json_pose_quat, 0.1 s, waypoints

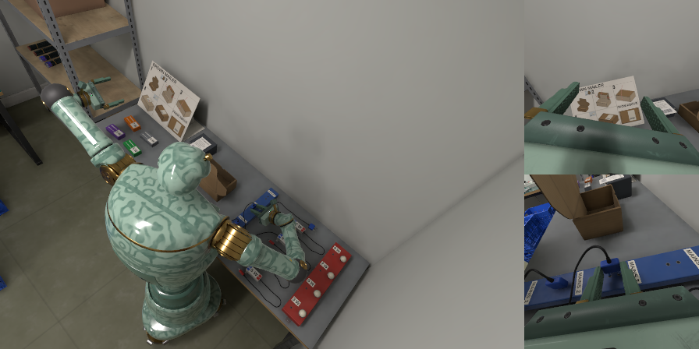R 429 -173 68, 18 84 -51, 98 -21 0, 31. L 391 631 404, 95 -29 -7, -30 -86 -41, 110. Base. Camera -329 -389 1394, 58 18 -80, 49 -85 17
{"right": {"position": [0.429, -0.173, 0.068], "rotation": [0.311, -0.675, -0.546, -0.388], "gripper": 0.031}, "left": {"position": [0.391, 0.631, 0.404], "rotation": [0.042, -0.685, 0.257, -0.681], "gripper": 0.110}, "base": [0.000, 0.000, 0.000]}

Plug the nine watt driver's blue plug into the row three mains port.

{"right": {"position": [0.428, -0.174, 0.061], "rotation": [0.312, -0.672, -0.551, -0.385], "gripper": 0.000}, "left": {"position": [0.392, 0.632, 0.403], "rotation": [0.044, -0.684, 0.259, -0.680]}}
